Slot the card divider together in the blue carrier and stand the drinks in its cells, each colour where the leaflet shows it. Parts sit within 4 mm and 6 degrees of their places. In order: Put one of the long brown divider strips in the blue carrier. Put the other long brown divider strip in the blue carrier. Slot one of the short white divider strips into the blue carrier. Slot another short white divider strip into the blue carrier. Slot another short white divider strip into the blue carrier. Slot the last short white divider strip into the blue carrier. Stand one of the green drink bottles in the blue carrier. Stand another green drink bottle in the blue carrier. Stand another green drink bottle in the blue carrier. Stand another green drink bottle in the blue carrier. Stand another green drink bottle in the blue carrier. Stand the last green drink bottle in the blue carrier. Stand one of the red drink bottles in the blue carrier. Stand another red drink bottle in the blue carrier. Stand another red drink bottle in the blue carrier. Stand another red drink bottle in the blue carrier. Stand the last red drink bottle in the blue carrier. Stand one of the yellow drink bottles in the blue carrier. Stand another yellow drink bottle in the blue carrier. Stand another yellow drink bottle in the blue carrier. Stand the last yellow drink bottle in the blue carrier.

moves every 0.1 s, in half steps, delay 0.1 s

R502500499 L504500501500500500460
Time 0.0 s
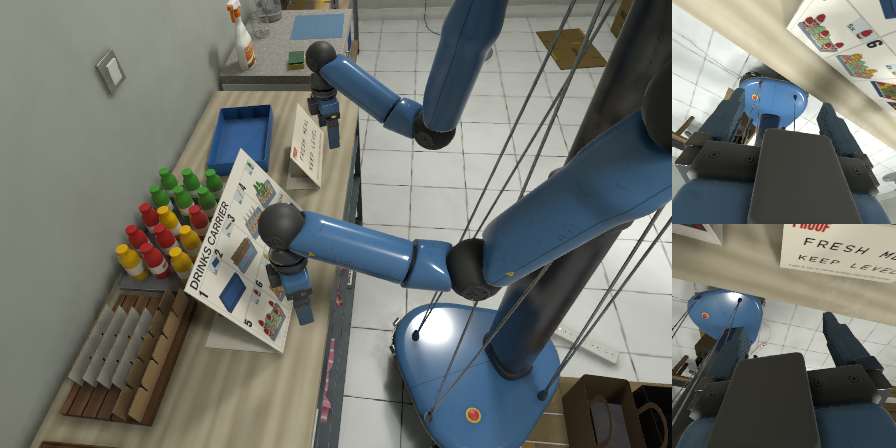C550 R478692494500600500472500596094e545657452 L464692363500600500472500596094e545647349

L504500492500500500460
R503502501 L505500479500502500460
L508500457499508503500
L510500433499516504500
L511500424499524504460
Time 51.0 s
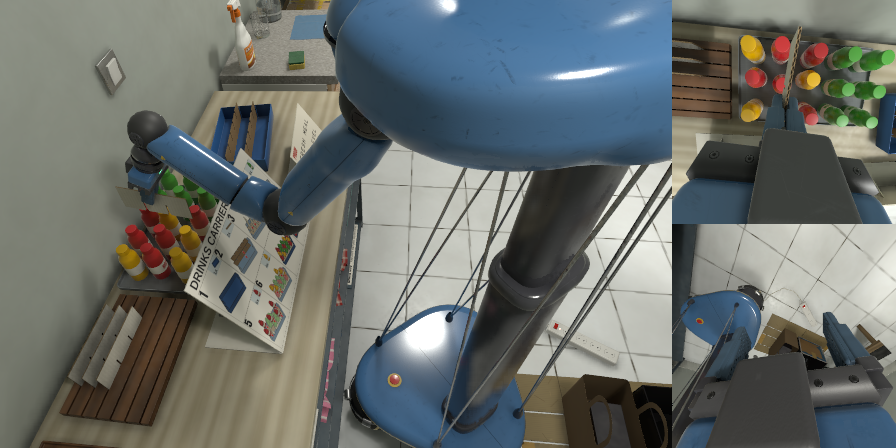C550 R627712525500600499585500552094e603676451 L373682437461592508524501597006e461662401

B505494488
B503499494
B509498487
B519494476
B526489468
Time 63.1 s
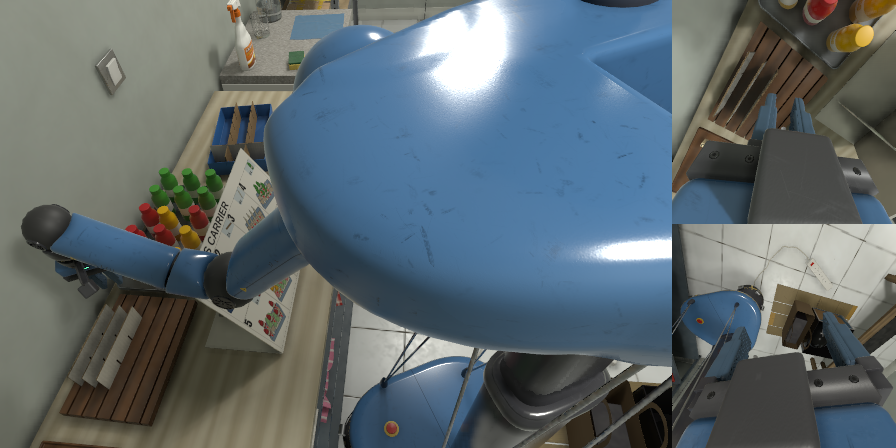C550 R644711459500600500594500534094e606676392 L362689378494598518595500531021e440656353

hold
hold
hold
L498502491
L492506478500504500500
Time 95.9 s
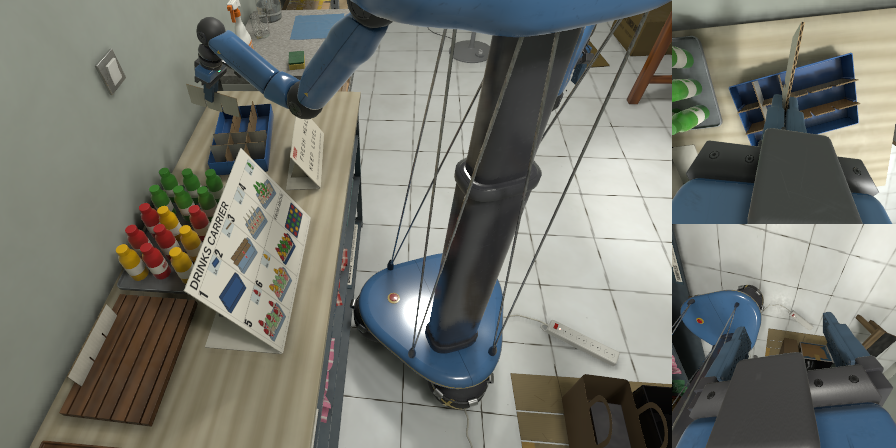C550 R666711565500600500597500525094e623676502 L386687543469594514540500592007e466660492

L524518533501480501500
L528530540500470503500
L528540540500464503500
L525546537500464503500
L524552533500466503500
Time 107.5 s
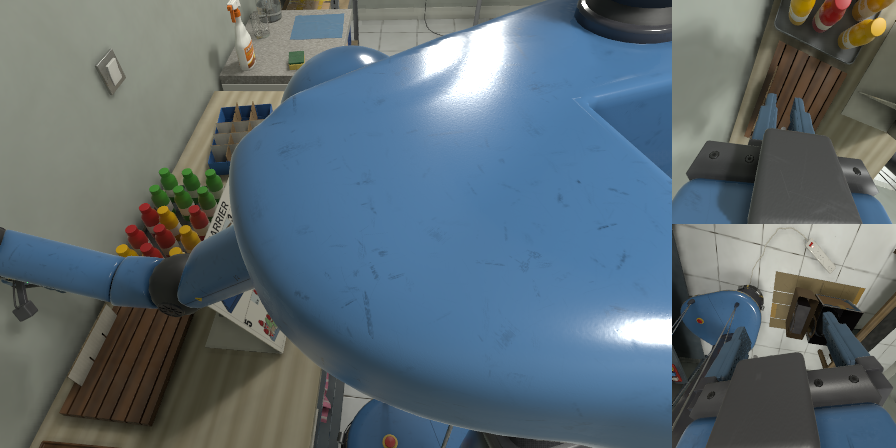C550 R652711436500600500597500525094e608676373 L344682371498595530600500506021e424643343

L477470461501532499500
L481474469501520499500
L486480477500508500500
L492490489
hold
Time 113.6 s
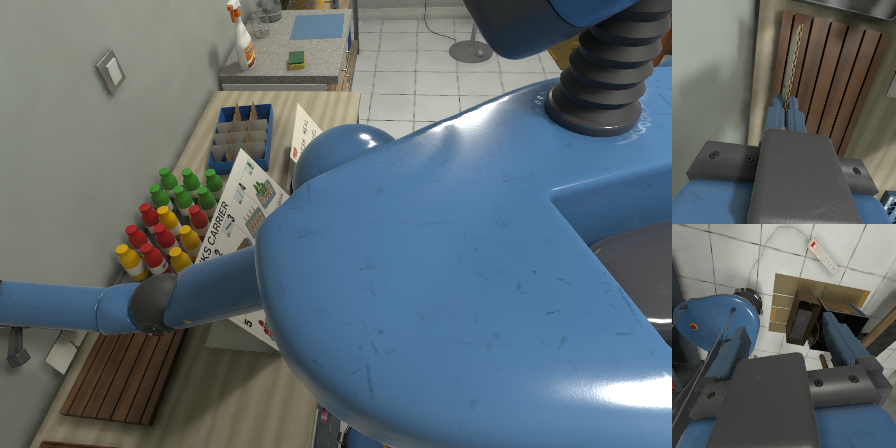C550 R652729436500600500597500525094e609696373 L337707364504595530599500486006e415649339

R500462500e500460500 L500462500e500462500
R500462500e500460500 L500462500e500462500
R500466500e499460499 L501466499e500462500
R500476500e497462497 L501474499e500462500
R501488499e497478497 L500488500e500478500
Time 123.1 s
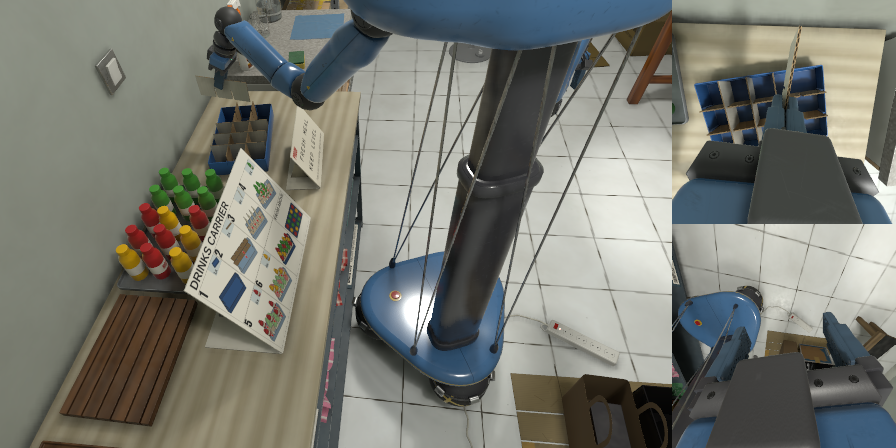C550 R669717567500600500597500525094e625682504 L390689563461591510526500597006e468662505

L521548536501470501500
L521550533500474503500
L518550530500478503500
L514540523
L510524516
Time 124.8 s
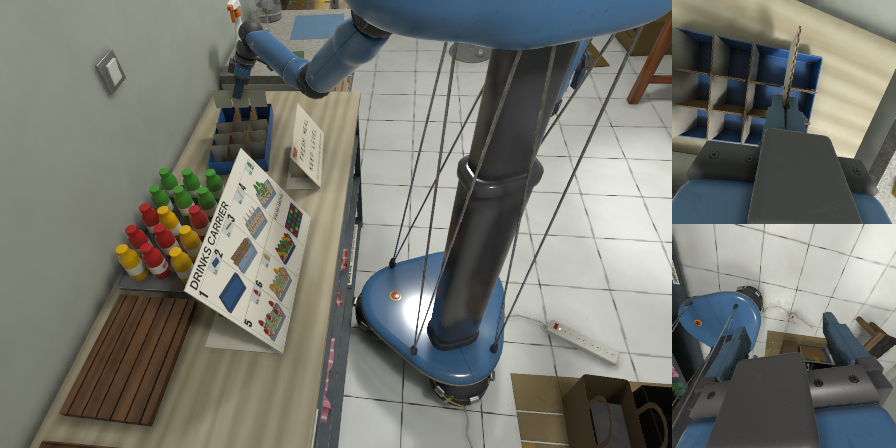C550 R669717567500600500597500525094e625682504 L397707574458591499498500600006e472659513

L500498500500500506500
L499496501500500508500
L500496500500498508500
L500496500500498508500
hold
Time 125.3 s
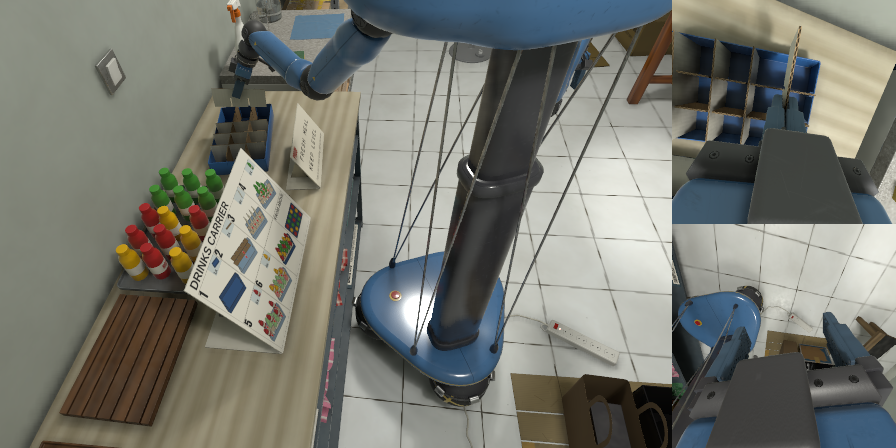C550 R669717567500600500597500525094e625682504 L397706574453588499497500600006e474660512

hold
hold
L500520500
L500542500
L506546500
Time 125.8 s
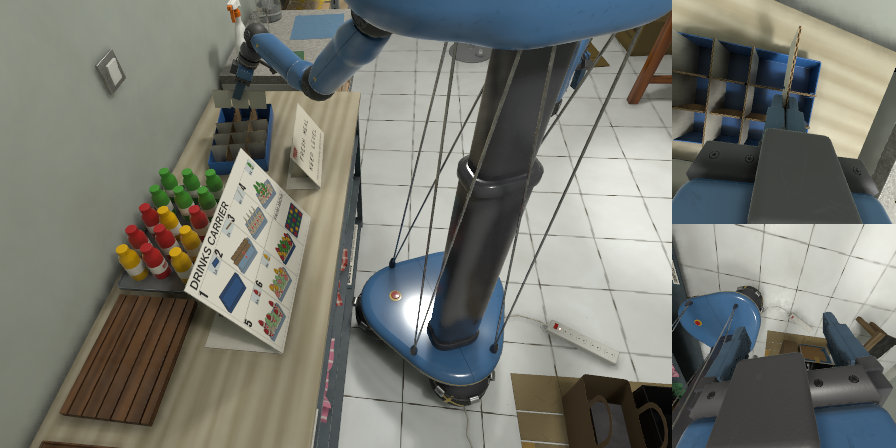C550 R669717567500600500597500525094e625682504 L397709574452588498497500600006e474661512

L510538502
L506530500500500492500
L500526497500500483500
L494520500500500483500
L494518500500500486500
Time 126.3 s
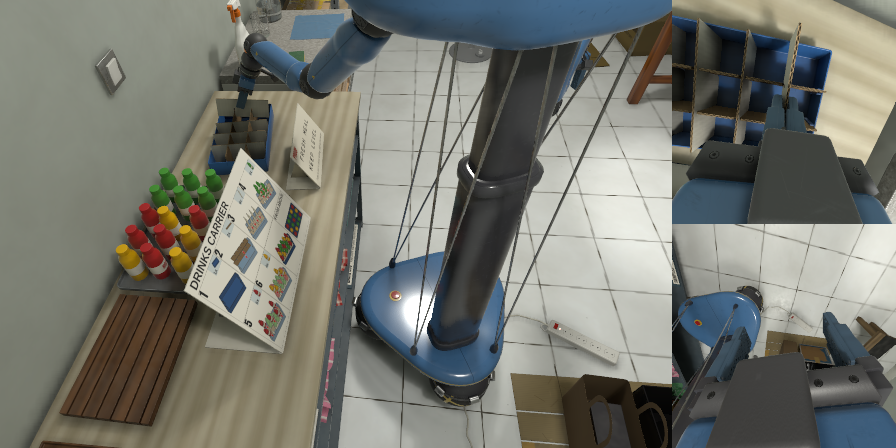C550 R669717567500600500597500525094e625682504 L398717574458591499497500600006e473660513

L496510499500500492500
hold
hold
L499508499500500492500
L501508499500500486500
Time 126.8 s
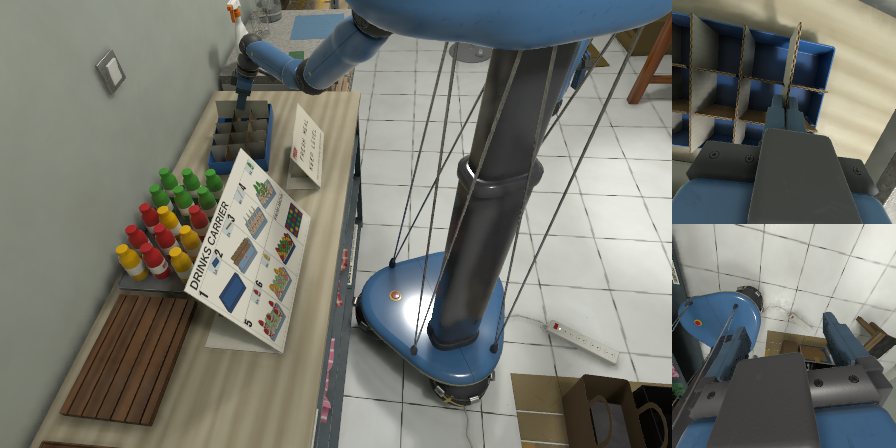C550 R669717567500600500597500525094e625682504 L397718575463593499497500600006e470657514

L500512497500502486500
L499514499500502486500
L497514497
hold
hold
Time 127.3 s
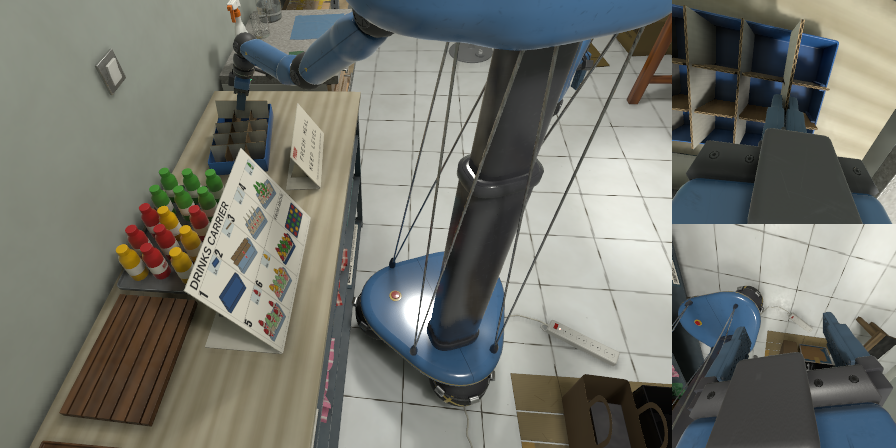C550 R669718567500600500597500525094e625682504 L398719575470595499498500600007e467654516

L500504497499500499500
L503496497500500500500
L504492499499500499500
L506490500500500497500
hold
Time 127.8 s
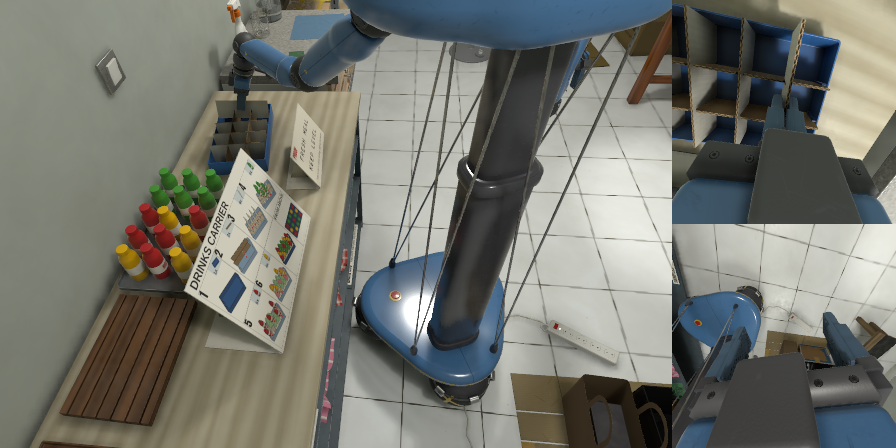C550 R668717567500600500597500525094e625682504 L398718574471596499498500600007e468655515

hold
hold
hold
L500506500500500497500
L499514499499500496500
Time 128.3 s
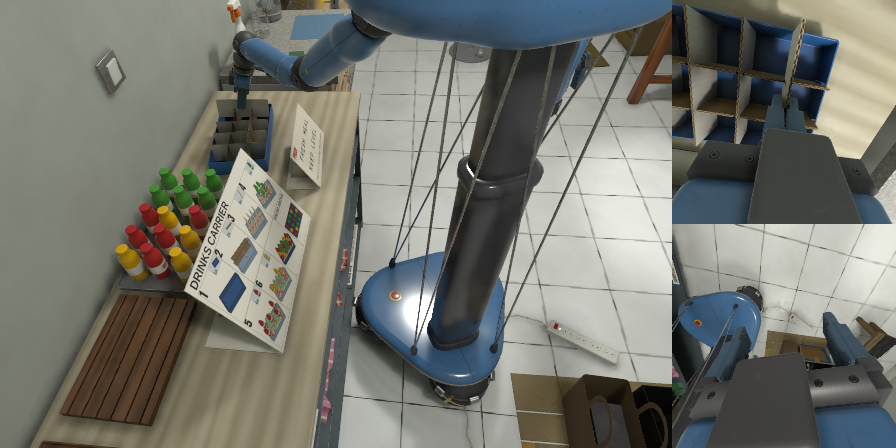C550 R669717567500600500597500525094e625682504 L399718575472596499498500600007e468655515

L499516499499500493500
L499516499500500492500
L499512499
hold
hold
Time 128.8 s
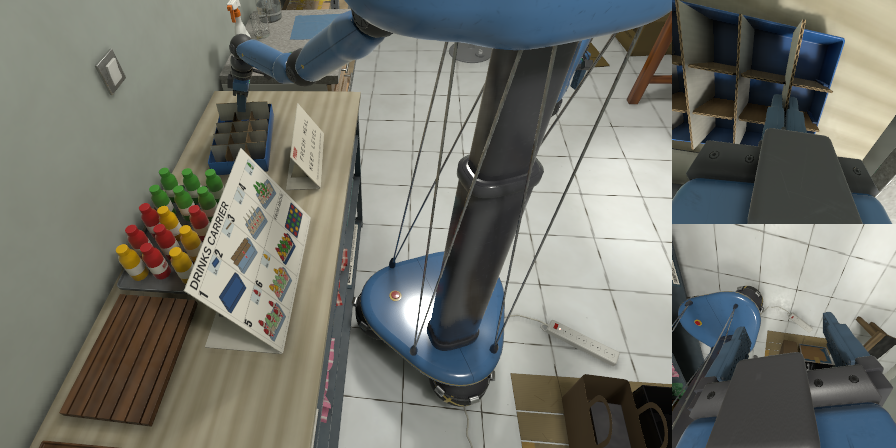C550 R669717567500600500597500525094e625682504 L398721574476597499498500600007e465651516

hold
L497508500500500494500
L496516499500500492500
L496530499
L499544499
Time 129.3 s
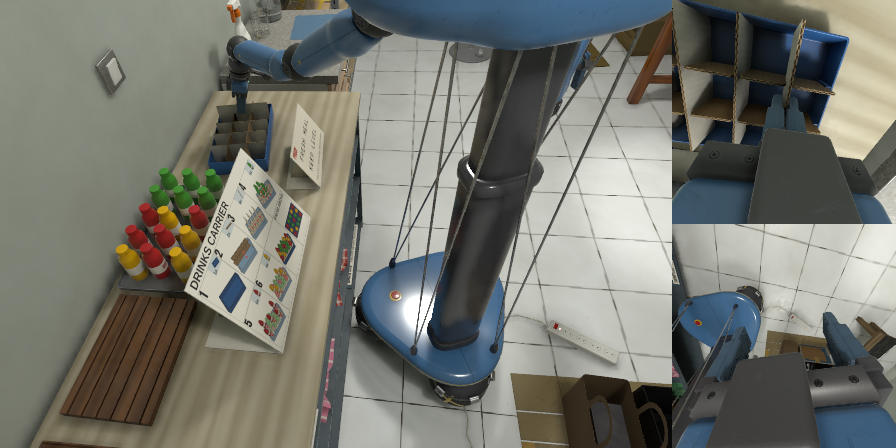C550 R669717567500600500597500525094e625682504 L398723574480598499498500600007e463648518

L500538500
L500526500500500500510
L500514500
hold
hold
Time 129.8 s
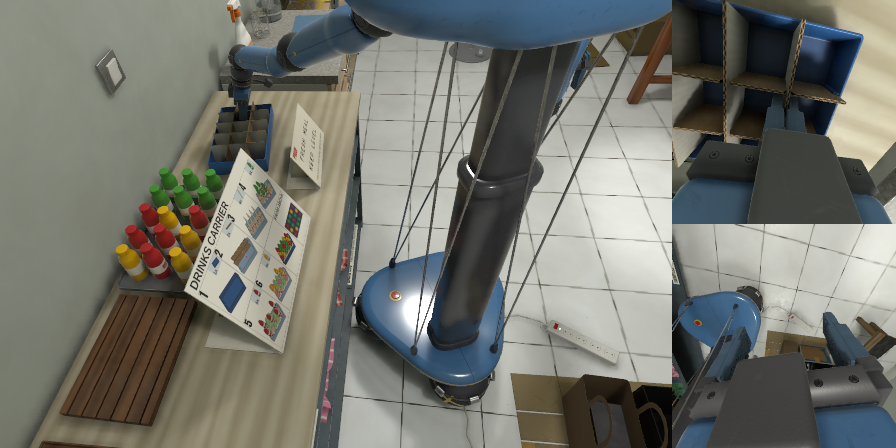C550 R669717567500600500597500525094e625682504 L398730574480598499498500600013e460643520

hold
hold
hold
hold
R500496500 L500494500e500496500
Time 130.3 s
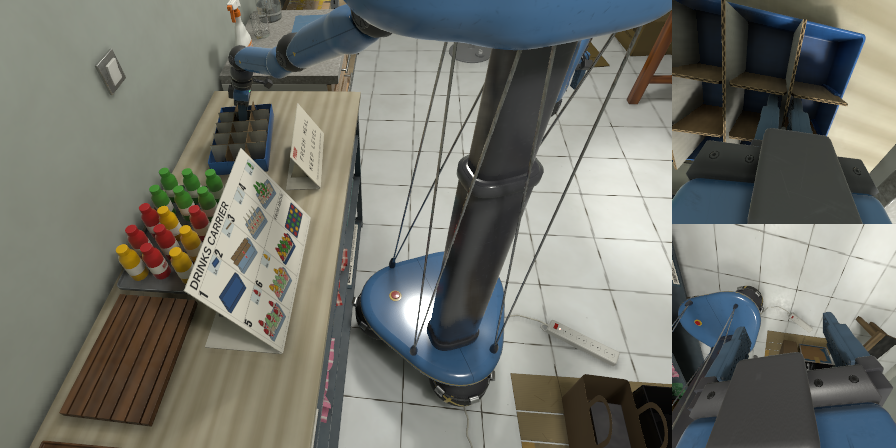C550 R669717567500600500597500525094e625682504 L398730574480598499498500600017e460643520

R500482500e500482500 L500482500e500484500
R500466500e500466500 L500466500e501468499
R500454500e501458501 L500454497e504466496
R501448499e501458501 L500446497e506472492
R501450499e501460501 L501450499e504470496
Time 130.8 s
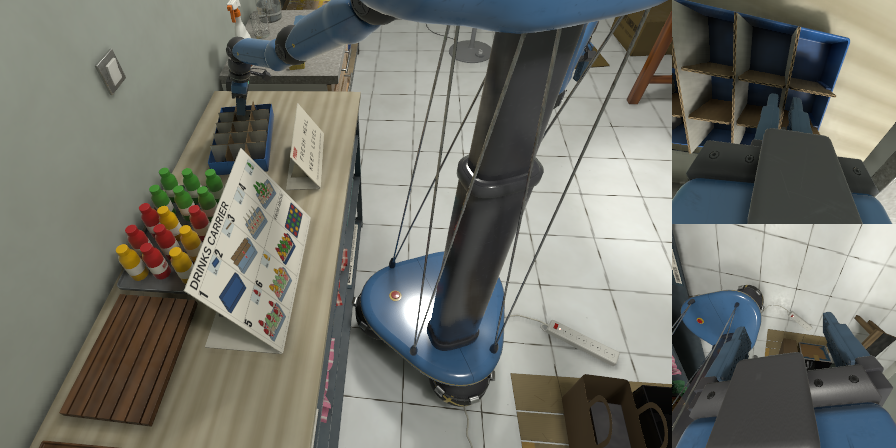C550 R669709567500600500597500525094e625676504 L397722574480598499498500600017e460637520

R500458500e500460500 L500458500e500460500
R500466500e499460499 L500468500e497452503
R500478500e496464496 L500478500e491446508
L500490500
hold
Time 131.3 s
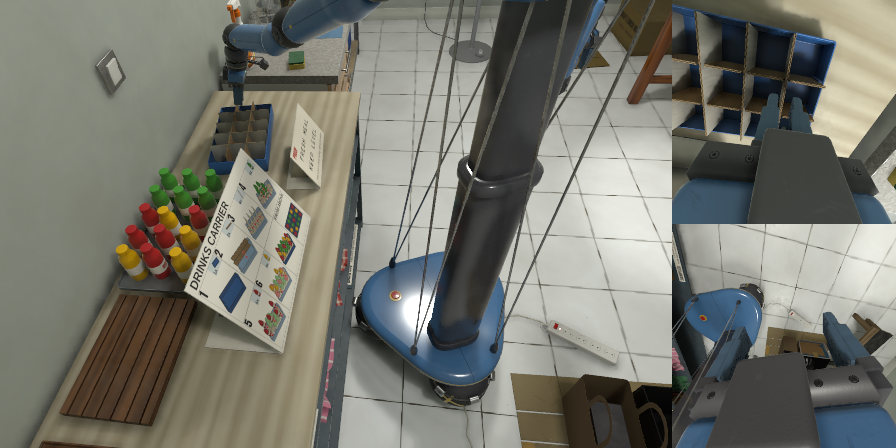C550 R669700567500600500597500525094e625665504 L397712574480598499498500600017e460626520

hold
R500498500
hold
L500494500
L501482499
L500466494500500500527
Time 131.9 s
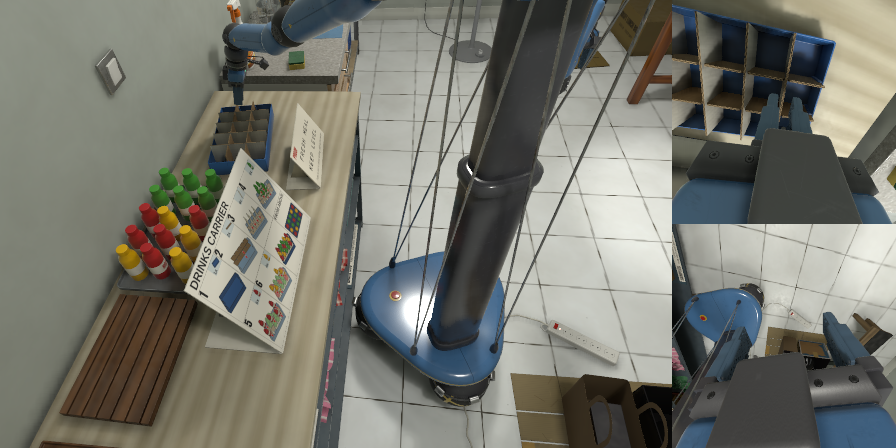C550 R669700567500600500597500525094e625665504 L397712574480598499498500600017e460626520

L499444484
L498428472500502500500
L496428448500504500500
L492438426499504501500
L490456409499504501500
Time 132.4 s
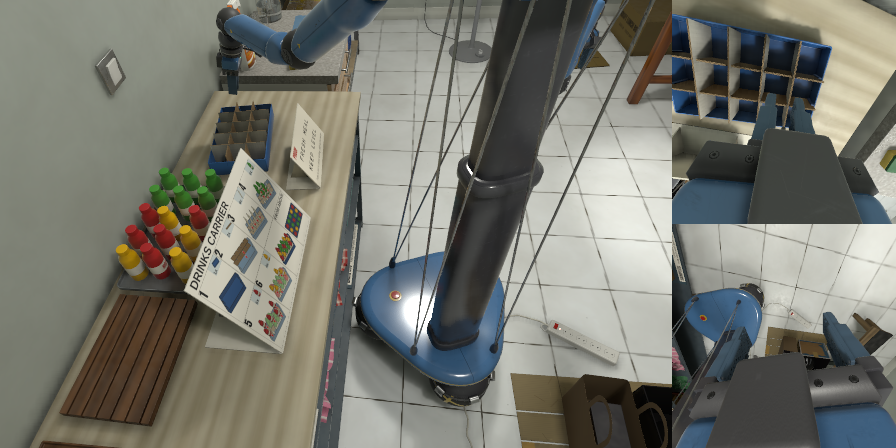C550 R669700567500600500597500525094e625665504 L397697568480598500499500600029e465638511

L490472401500504503500
L490488398500504503500
L489498397499504501500
L489508397499504501500
L491514397499504501500
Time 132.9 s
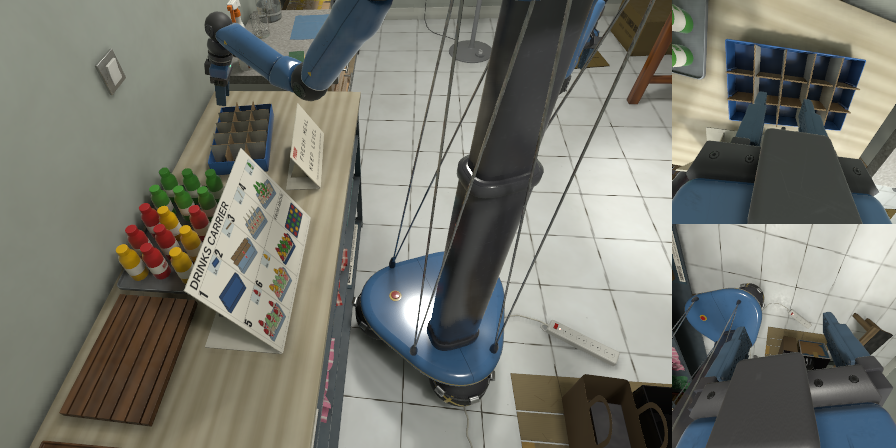C550 R669700567500600500597500525094e625665504 L394690541478597501503500600044e470650495

L491516399500504503500
L489520399500504503500
L490524401500504503500
L490526401
L491530402499502501500
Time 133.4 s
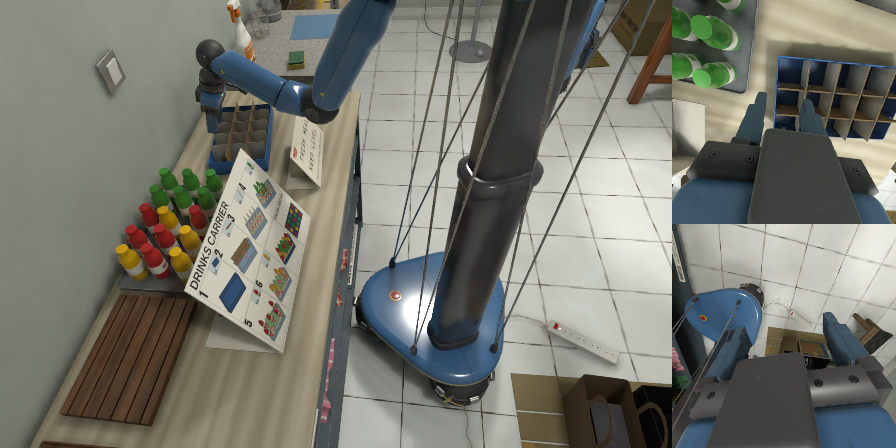C550 R669700567500600500597500525094e625665504 L392695514476597502508499600044e477658480

L490532404499504501500
L493530409
L494528419
L495522443500500503500
L498514466
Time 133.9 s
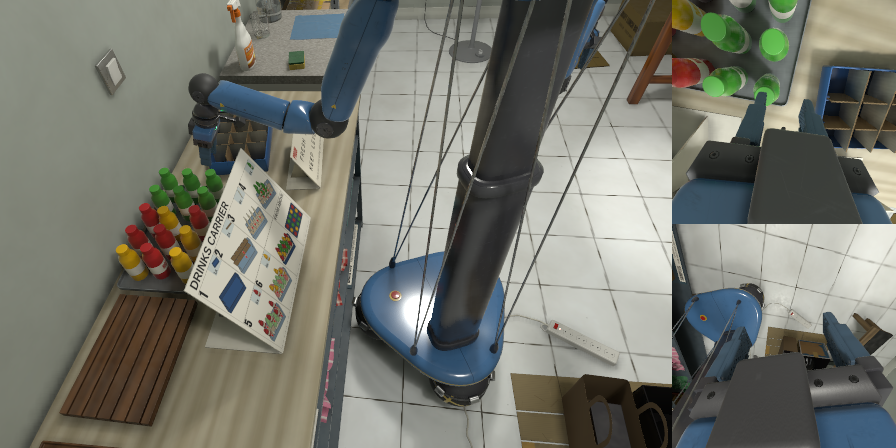C550 R669700567500600500597500525094e625665504 L389703488475597503510500600044e481661471

L497504486
L499500496
hold
hold
L500510500
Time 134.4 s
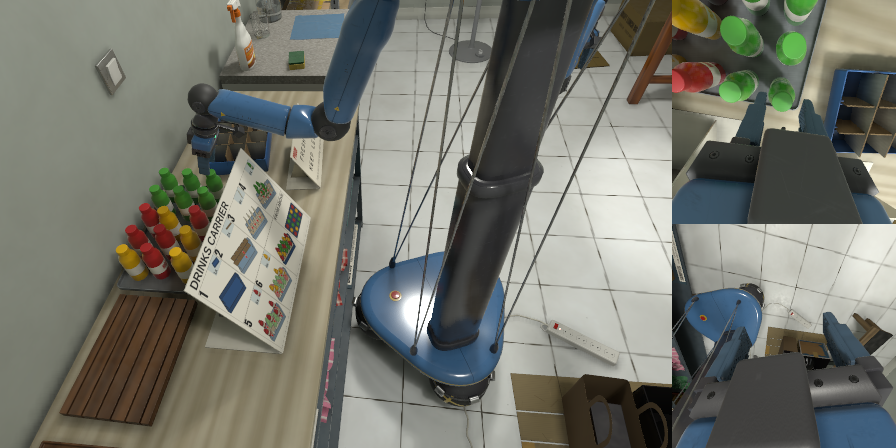C550 R669700567500600500597500525094e625665504 L389705484474597503510500600044e482661469

L501522499
L501530499
L500532500499500499494
L500526500
L500518500
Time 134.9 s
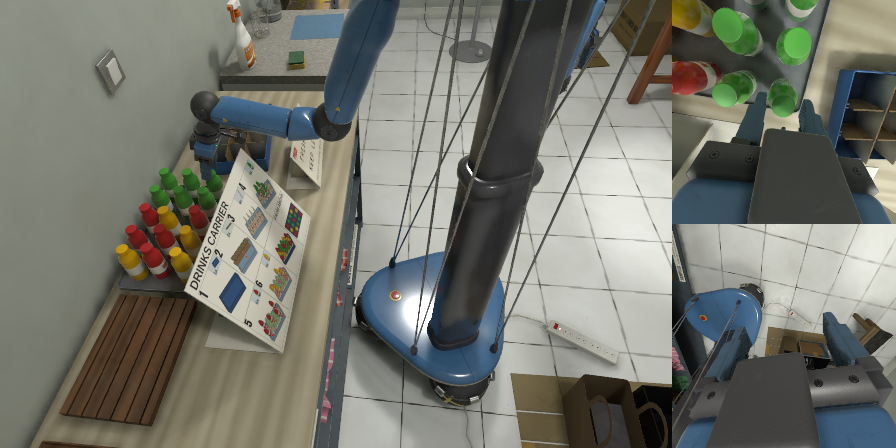C550 R669700567500600500597500525094e625665504 L389711483474597502510500600044e483661469

hold
hold
L500500500501500501494
L500500500
L500500500500500500494
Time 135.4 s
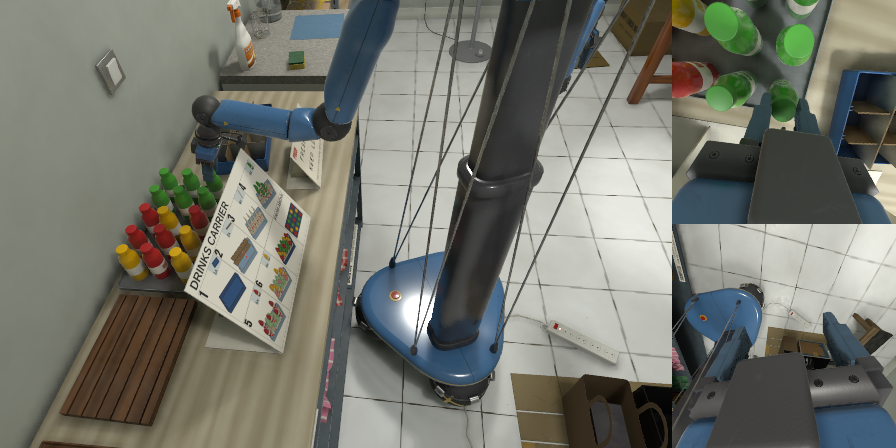C550 R669700567500600500597500525094e625665504 L389714484474597502510500600031e483661469

hold
L500500500500500500494
hold
L500500500500500500494
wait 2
L500484500
L500466503
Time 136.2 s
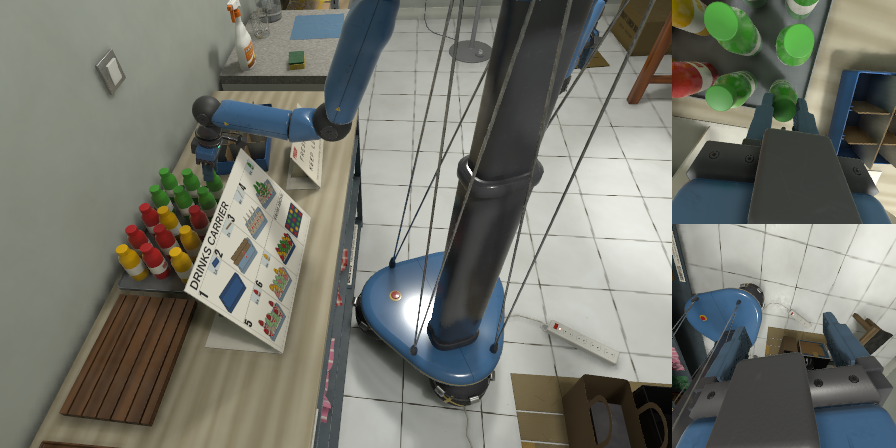C550 R669700567500600500597500525094e625665504 L389714484474597502510500600029e483661469

L505448520
L512436544
L519438568
L523448587
L524458596
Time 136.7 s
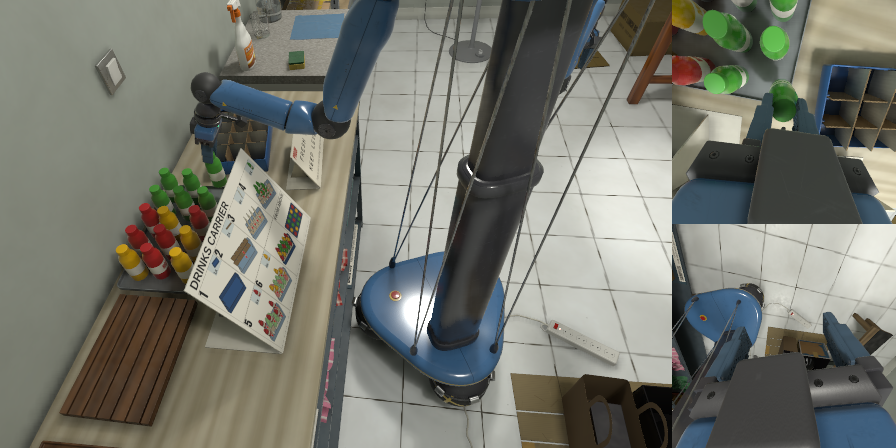C550 R669700567500600500597500525094e625665504 L391700492474597502510500600029e482661472

L526462598
L526466598
L526470598
L527472599
L528474601
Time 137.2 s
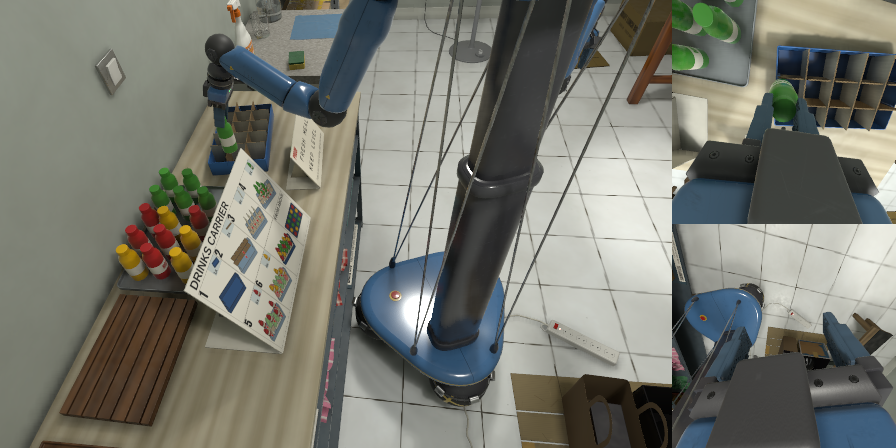C550 R669700567500600500597500525094e625665504 L398690519474597502510500600029e480659482

L530480602
L530486602
L531496601
L533506599
L534518592
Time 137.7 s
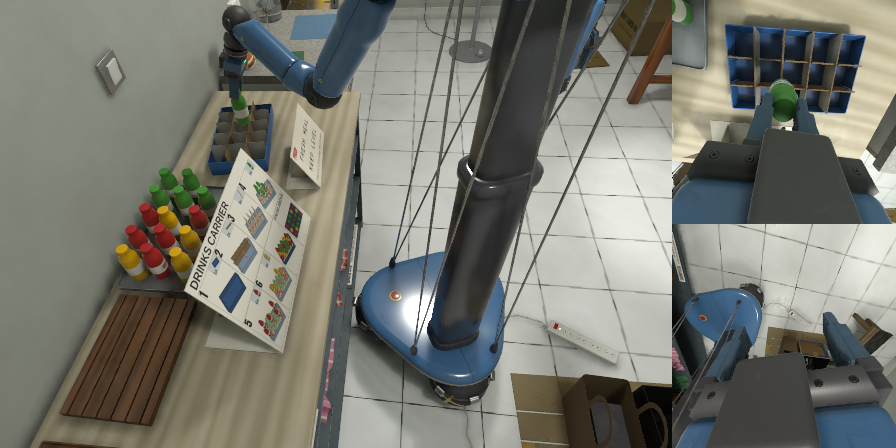C550 R669700567500600500597500525094e625665504 L406686548474597502510500600029e478654495

L531524581
L525524557
L515518533
L507508513
hold
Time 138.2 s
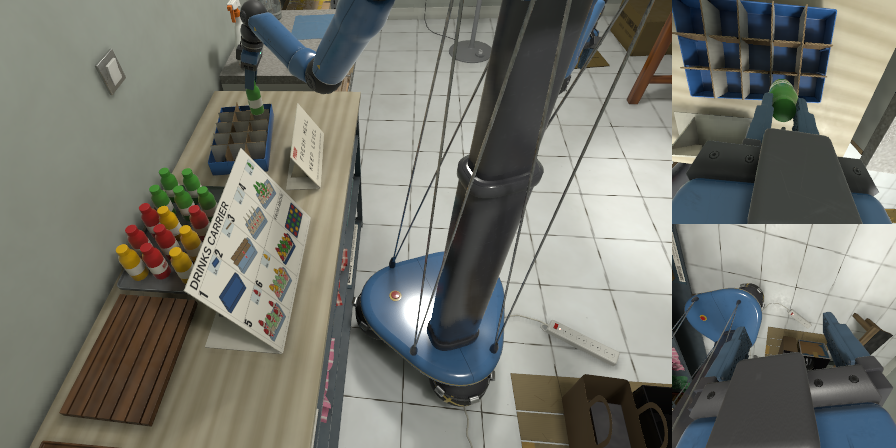C550 R669700567500600500597500525094e625665504 L414692567474597502510500600029e479650504

hold
hold
L500512500
L501528501
L501550501
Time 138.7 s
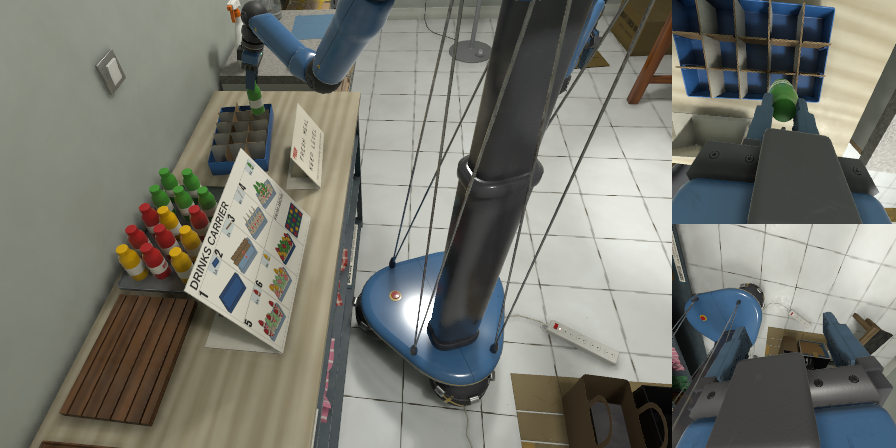C550 R669700567500600500597500525094e625665504 L414694567474597503510500600029e479650504

L500568500
L501572499
L501562499
L500540500
L500520500500500500515
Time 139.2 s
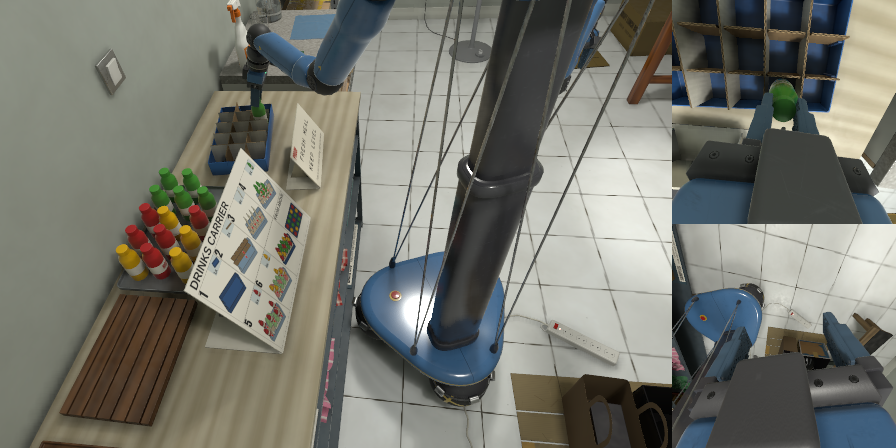C550 R669700567500600500597500525094e625665504 L414711567474597502510500600029e480651504

L500506500
hold
hold
hold
hold
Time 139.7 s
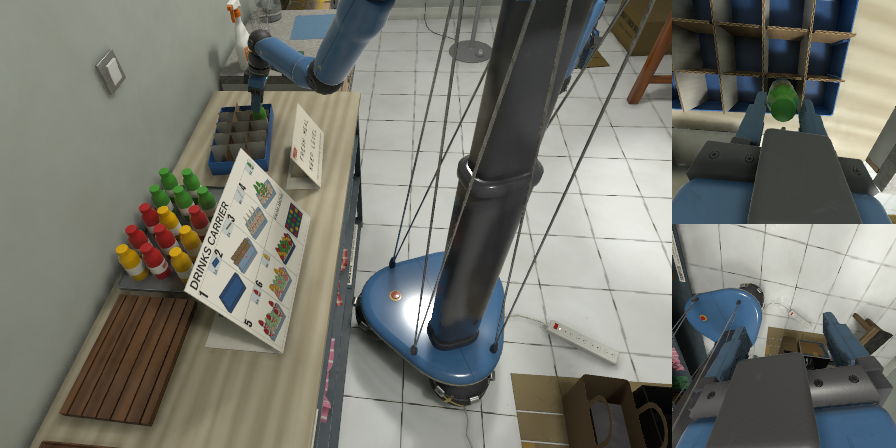C550 R669700567500600500597500525094e625665504 L414714567474597502510500600044e479651504

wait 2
L501476499
L499452496
L490436481
L479434462
L465448436500500497500
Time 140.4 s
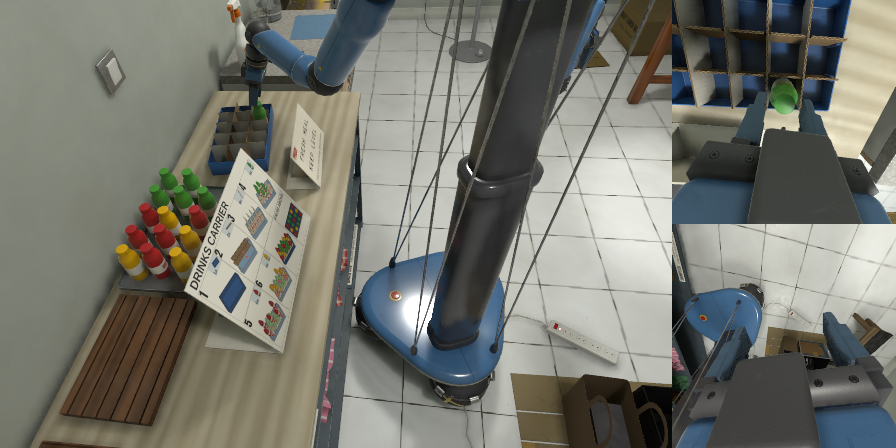C550 R669700567500600500597500525094e625665504 L413705566474597502510500600044e480651503

L454466413
L449482405500500497500
L450494403
L448500403499500499500
L450504403497500497500
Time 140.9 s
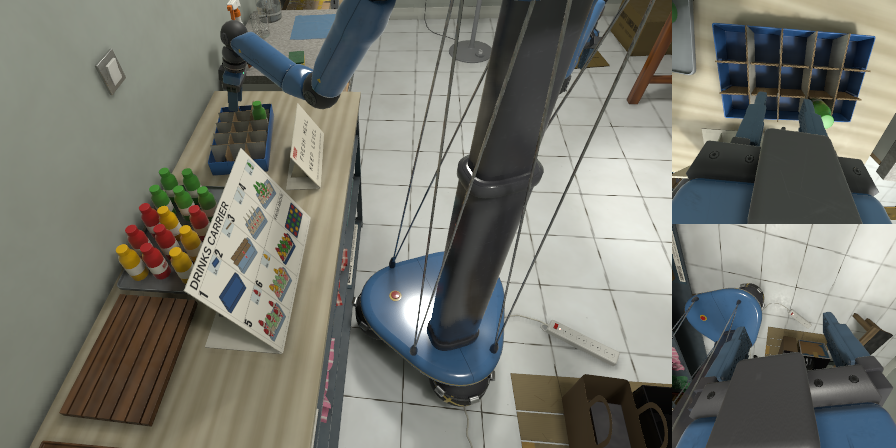C550 R669700567500600500597500525094e625665504 L401696543476597503510499600044e477655492

L449508405
L449510405499500499500
L450512403500500497500
L448514403
L449518405499500499500
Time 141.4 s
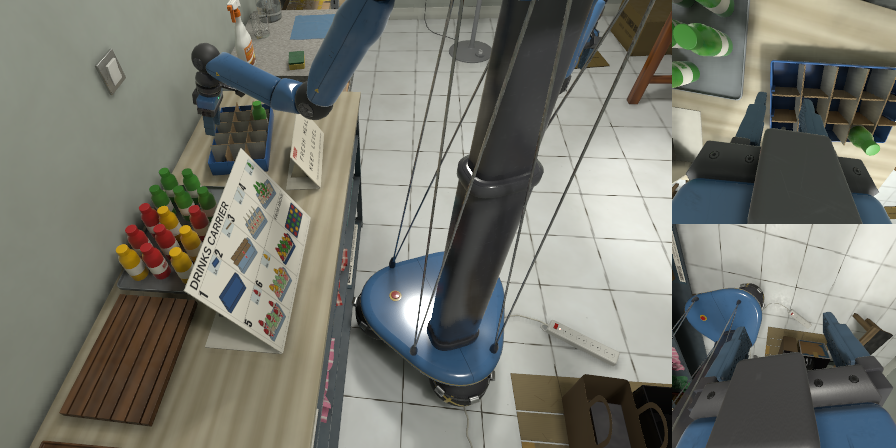C550 R669700567500600500597500525094e625665504 L387699516479598502510500599044e472655483

L450518406499500499500
L453520409
L456518417
L468514439
L479508462
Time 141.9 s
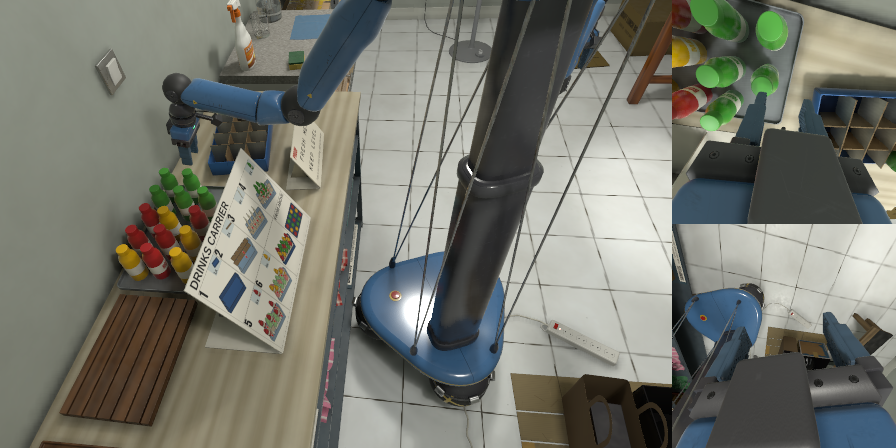C550 R669700567500600500597500525094e625665504 L374704491480598502510500599044e464652474

L490504481499500499500
hold
hold
hold
L501510499
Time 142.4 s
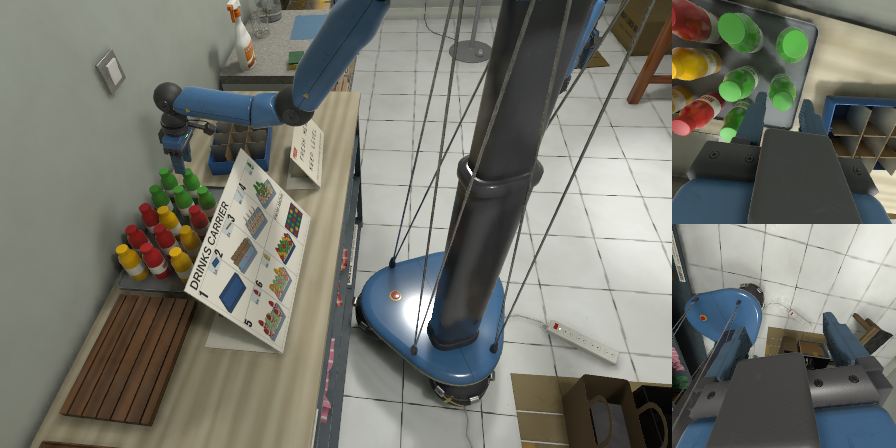C550 R669700567500600500597500525094e625665504 L371705486481598502510500599044e461651472

L501522499
L501530499
L500532500501500501494
L500526500
L500518500
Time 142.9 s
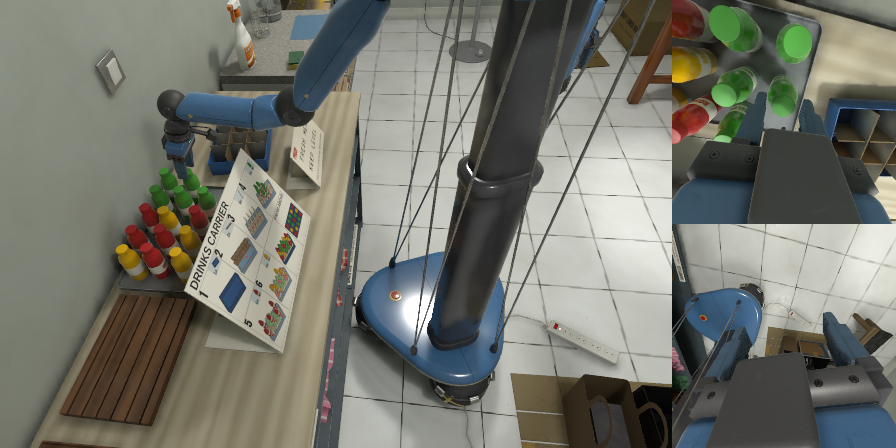C550 R669700567500600500597500525094e625665504 L371711486480598502510500599044e462651472

L500508500
L500502500500500500494
hold
L500498500500500500494
hold
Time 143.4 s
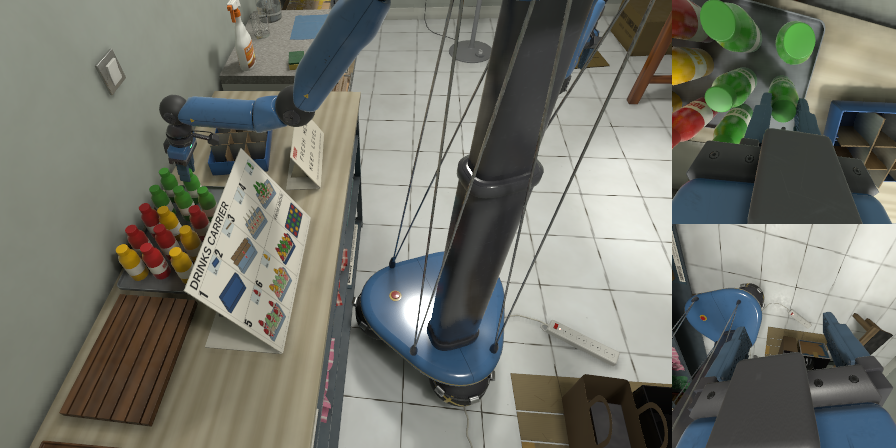C550 R669700567500600500597500525094e625665504 L371714486480598502510500599032e462651472

L500498500500500500494
L500496500
L500484500500500500494
L500466503
L507444518
L514428537
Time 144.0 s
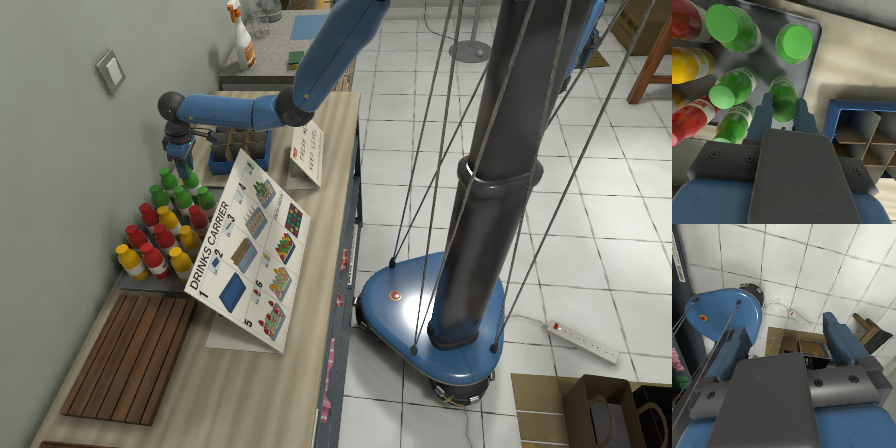C550 R669700567500600500597500525094e625665504 L371710486480598502510500599029e462651472

L522430560
L529438578
L531448587
L531454592
L533460594
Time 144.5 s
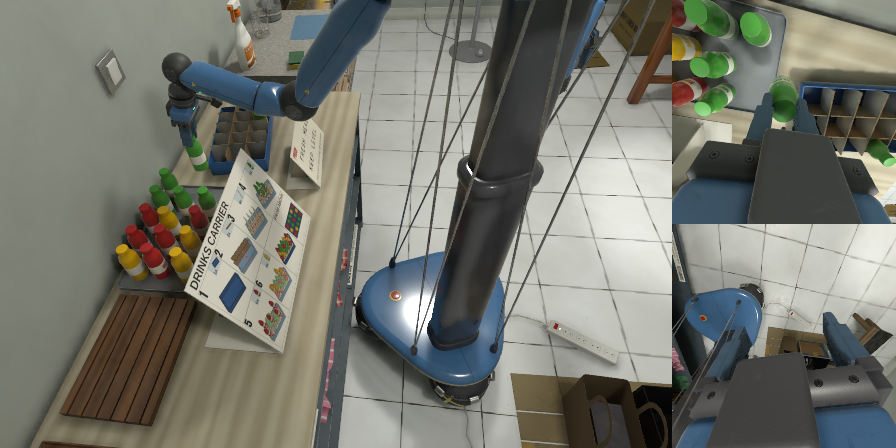C550 R669700567500600500597500525094e625665504 L377693503480598502510500599029e464651479

L533464594
L533468597500500500500
L533472597
L534476598
L533478599
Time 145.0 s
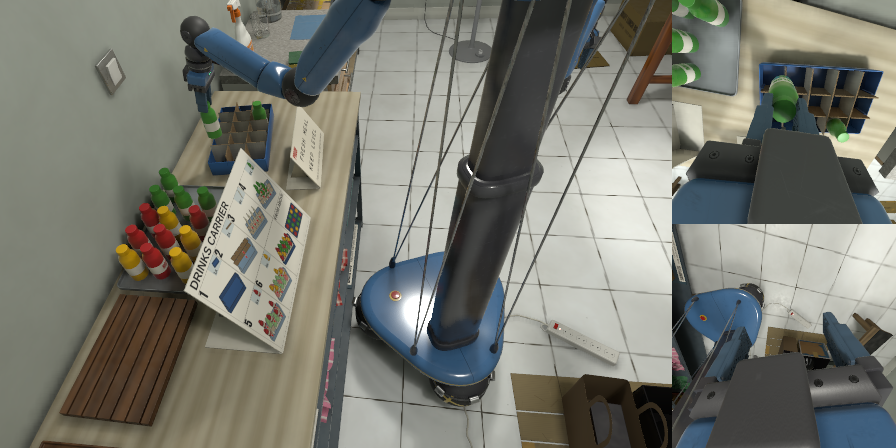C550 R669700567500600500597500525094e625665504 L386684530480598502510500600029e465649491

L535484599
L534488598
L533494594
L531498587
L523502564
